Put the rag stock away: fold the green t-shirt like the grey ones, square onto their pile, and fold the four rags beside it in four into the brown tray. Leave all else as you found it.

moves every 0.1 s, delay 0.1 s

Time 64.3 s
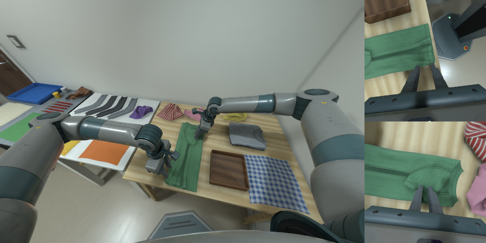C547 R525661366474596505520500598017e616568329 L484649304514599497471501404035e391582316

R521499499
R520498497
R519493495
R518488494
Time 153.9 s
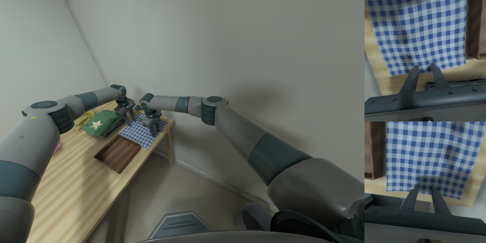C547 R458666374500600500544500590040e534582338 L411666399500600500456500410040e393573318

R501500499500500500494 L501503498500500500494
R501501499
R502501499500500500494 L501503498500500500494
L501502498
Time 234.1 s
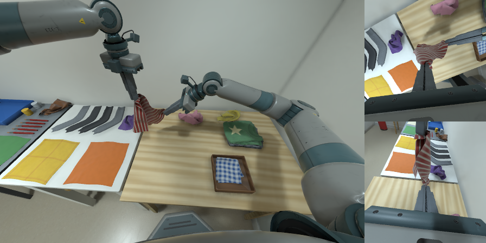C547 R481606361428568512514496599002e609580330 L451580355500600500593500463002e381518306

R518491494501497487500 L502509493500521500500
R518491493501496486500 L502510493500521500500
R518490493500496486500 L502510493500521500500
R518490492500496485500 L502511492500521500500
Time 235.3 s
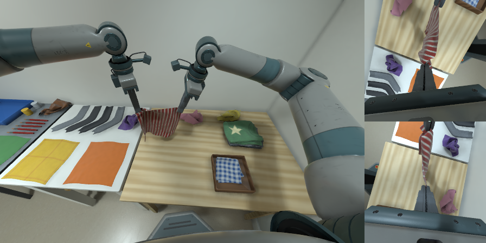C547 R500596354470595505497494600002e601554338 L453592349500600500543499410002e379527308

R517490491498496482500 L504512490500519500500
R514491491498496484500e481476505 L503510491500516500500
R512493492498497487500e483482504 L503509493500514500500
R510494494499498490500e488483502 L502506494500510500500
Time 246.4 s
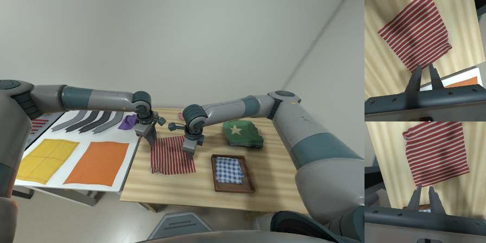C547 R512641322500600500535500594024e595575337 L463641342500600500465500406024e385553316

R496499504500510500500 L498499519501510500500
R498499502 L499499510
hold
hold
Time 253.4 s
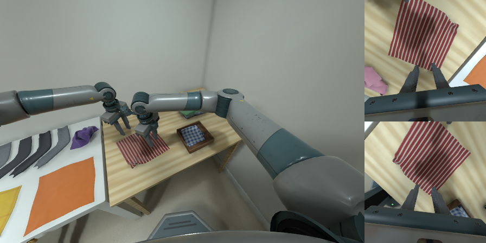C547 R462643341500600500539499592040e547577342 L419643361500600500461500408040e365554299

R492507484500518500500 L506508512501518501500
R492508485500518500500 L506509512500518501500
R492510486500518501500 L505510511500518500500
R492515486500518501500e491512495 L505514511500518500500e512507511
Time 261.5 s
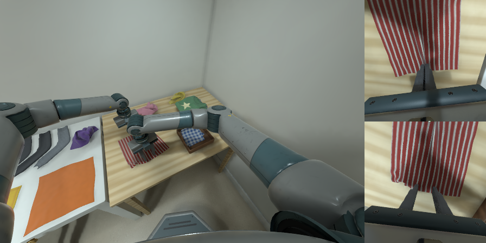C547 R455663331500600500578500563045e540592336 L423663371500600500422500437002e374566307

L501489499
L501492499
L501495499
hold
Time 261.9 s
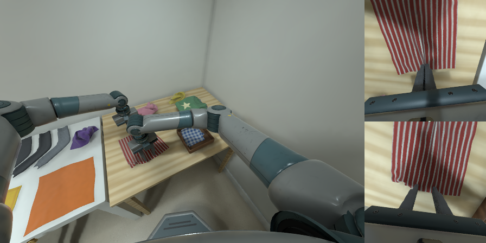C547 R455662331501600500578500563045e540592336 L423660371500600500422500437002e374564307

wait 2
R500499499
R500500499501500501500
R499502499
R499503499
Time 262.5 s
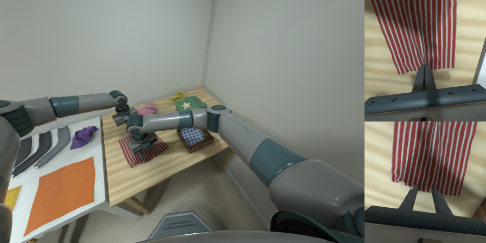C547 R455662331500600500578500563045e540592336 L423659371500600500422500437002e374564307

R499503499
R499502499
hold
hold
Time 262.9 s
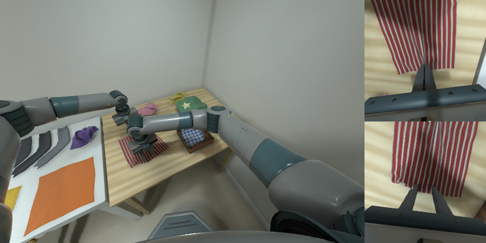C547 R455664331500600500578500563045e539592336 L423659371500600500422500437002e374564307

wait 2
R501501499
R501502499
R501502499
R501502499
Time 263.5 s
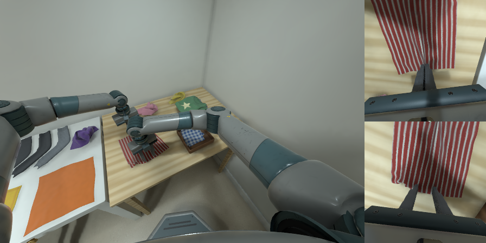C547 R455664331500600500578500563045e539593336 L423659371500600500422500437002e374564307

R501502499
R501503499
R501503500
hold
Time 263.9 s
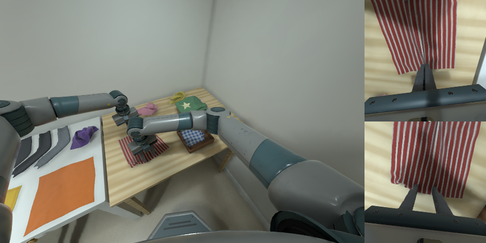C547 R454665330500600500578500563045e539593335 L423659371500600500422500437002e374564307

hold
hold
hold
R501502500500500500494
hold
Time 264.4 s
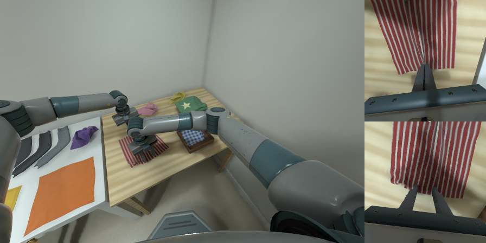C547 R454666331500600500578500563045e539594335 L423659371500600500422500437002e374564307

R501502499500500500494
hold
R501502499500500500494
hold
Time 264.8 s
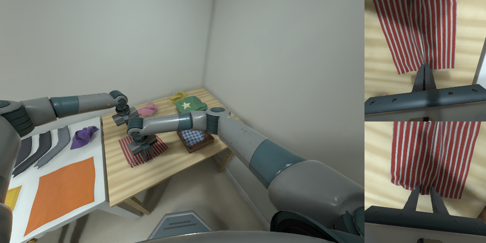C547 R454666331500600500578500563027e539594335 L423659371500600500422500437002e374564307

R501502499500500500494
hold
R502502499500500500494
hold
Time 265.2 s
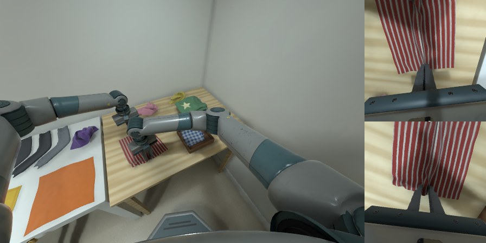C547 R454666331500600500578500563015e539594335 L423659371500600500422500437002e374564307

R502502499500500500494
hold
R501502499500500500497
hold
R501502499500500500497
hold
R502502499500500500497
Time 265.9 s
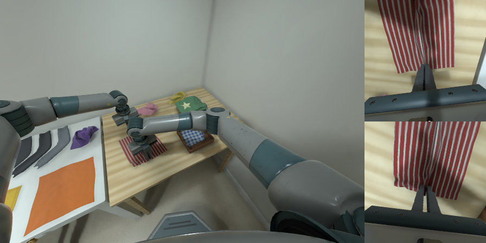C547 R454666331500600500578500563009e539594335 L423659371500600500422500437002e374564307

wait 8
R501503499
hold
R502502499
hold
hold
R502500499 L501498499
R502497499 L501497499
R501492499 L501494499501501501500
R501485499 L501491499
R500479499500501500500 L500488498
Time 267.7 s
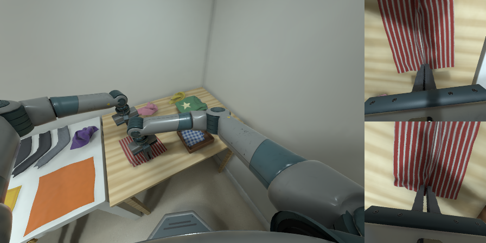C547 R455665330500600500578500563009e539593335 L423659371500600500422500437002e374563307

R499474498 L499485498500501500500
R498471497500501500500 L499482497
R497468497 L498479497500502500500
R496467496 L497476495500501501500
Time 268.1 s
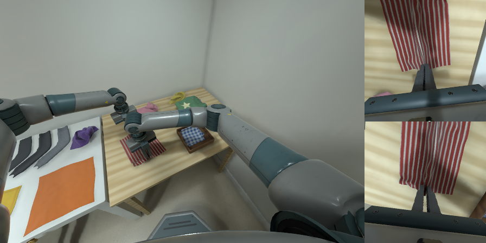C547 R454657330500600500578500562009e539590337 L423655371500600500421500438002e372561306

R496467495499500501500 L495474494499501501500
R494467493499500502500 L493472493498500502500
R492468492498500503500 L492471492497500503500
R490470491498500503500 L491470491497500504500
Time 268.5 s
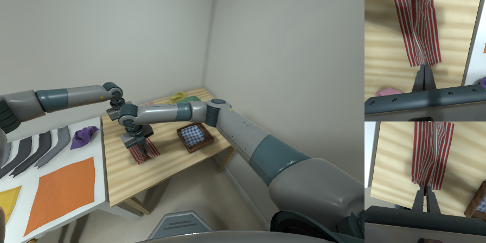C547 R452646329499600500579501562009e537585338 L421646369499600500421499439002e370557305

R490472491497500503500 L490471491497500504500
R491477491497500503500e495488502 L490474491
R492481491497500503500e496492501 L492478491498500503500
R494486493 L494483493498500502500
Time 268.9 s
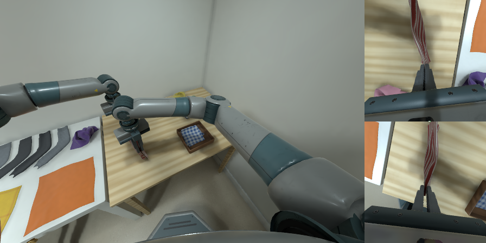C547 R449637326495600497579506562009e535581339 L417637367495600497421494439002e369551303

R496490495499500502500 L497487495498500502500
R499494497
L500496499
hold
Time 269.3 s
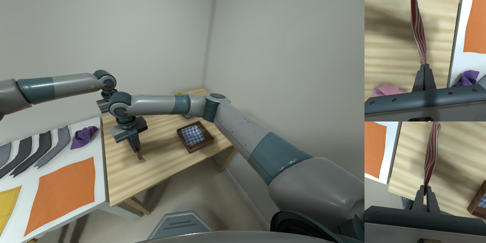C547 R447633325493600495578509562009e535579339 L415633365493600495421491439002e368549303

hold
hold
hold
hold
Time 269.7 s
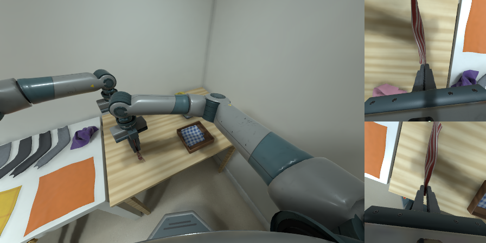C547 R447633324493600495578509562009e535579339 L415632365493600495421491439002e368549303

hold
hold
hold
hold
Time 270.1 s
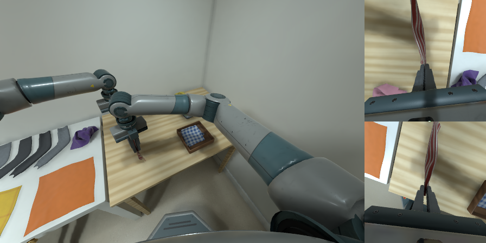C547 R447633324493600495578509561009e535579339 L415632365493600495421491439002e368549303

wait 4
R501500500499500501500 L502500499499500502500
R502502500498500503500 L502502499498500503500
R503505501496500505500 L504505501496500506500
R505507503494500508500 L505508502494500508500
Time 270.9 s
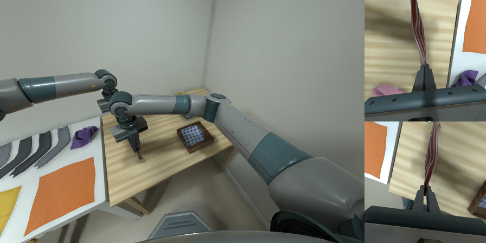C547 R447633325492599494578510561009e536580339 L416633365492599494421490439002e369549304

R508510505492501510500 L508511504493500510500e533501527
R510512506491501512500 L510513505492500512500e539504530
R513514508491500512500 L513514507492500512500
R514514509491500511500 L515515509492500512500
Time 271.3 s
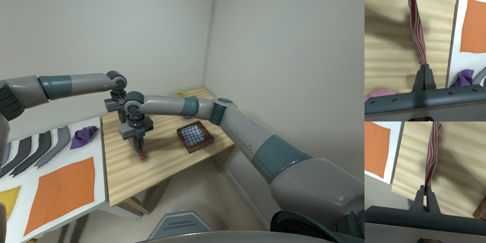C547 R449636326482597486577523559009e544586339 L417636366482597486423477441002e378549311

R517515511492500509500 L517516511493500510500
R519515513493500508500 L519515513494500509500
R520514515496500507500 L520514514496500506500
R521516515497500505500 L521515514497500505500
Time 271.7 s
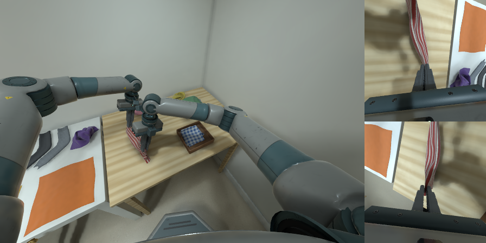C547 R453642330470593477573538557009e556595337 L422642370470593477427462443002e393553321

R520516515 L520516515
R520519514 L520518514
R519520513 L518519513
R519522513 L518521513
